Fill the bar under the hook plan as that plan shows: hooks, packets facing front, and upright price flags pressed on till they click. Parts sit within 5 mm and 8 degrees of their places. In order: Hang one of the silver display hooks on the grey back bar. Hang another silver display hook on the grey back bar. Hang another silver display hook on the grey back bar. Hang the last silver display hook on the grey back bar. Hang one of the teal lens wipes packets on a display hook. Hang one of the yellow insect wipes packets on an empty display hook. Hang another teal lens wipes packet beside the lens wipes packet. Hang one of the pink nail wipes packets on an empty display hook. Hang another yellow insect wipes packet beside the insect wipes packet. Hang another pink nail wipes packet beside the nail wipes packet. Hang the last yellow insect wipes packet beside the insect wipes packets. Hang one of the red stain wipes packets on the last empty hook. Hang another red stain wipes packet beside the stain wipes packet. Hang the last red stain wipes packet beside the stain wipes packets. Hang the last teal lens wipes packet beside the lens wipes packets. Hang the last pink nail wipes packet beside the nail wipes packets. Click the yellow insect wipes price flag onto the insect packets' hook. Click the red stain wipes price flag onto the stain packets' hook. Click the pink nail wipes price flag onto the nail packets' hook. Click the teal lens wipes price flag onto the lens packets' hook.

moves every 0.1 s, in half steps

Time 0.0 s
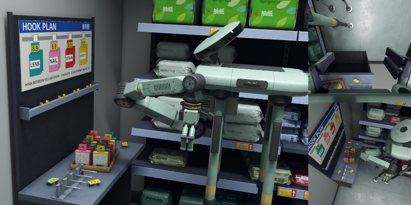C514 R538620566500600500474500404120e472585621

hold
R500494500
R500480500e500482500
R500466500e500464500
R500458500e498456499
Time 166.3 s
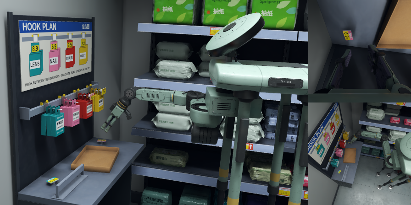C514 R439656723448585505493502400044e555604687

R494584560495496459500e375524489
R495560543497498471500e400516485
R497538527500498480500e433514485
R499518513
hold
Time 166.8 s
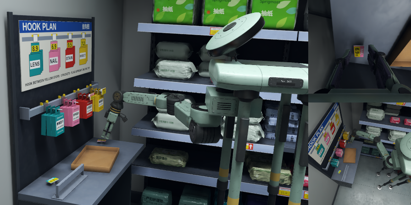C514 R437670733469595501497500400044e532609684

hold
hold
hold
hold
R485516505
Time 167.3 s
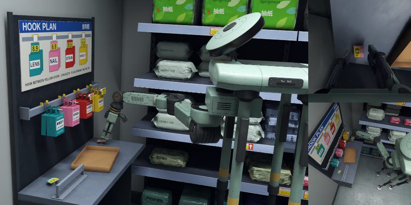C514 R437671733469595501496500400044e533609684

R471532507
R464542504498498499500
R469536502500500500460
R480522500500500500460
R491510501500500500460
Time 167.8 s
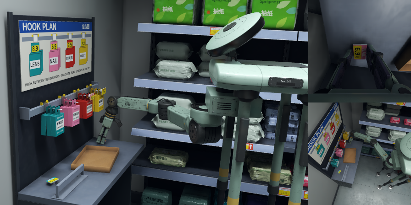C514 R430679734469595500497499400033e522615680

R497502501500500500463
hold
hold
R509490499
R516478498
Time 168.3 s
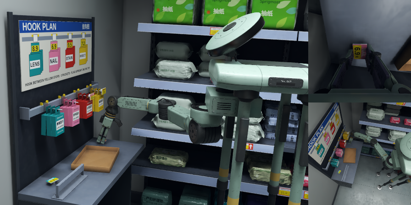C514 R431678734469595501497500400031e522615680

R519468491498504504500
R515466478494508508500e552478520
R514462460487516516500e578476521
R512454440481524525500
R513440417475534535500
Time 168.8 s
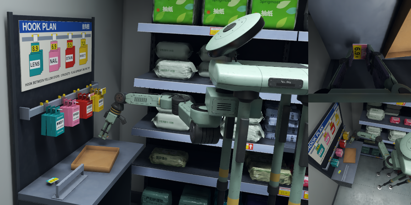C514 R435667724457590498483489402031e539609685

R515430400470540542500
R512422392466542546500e633494503
R505420394466542546500e615490494
R496420394466542546500e592478488
R488420398468542545500
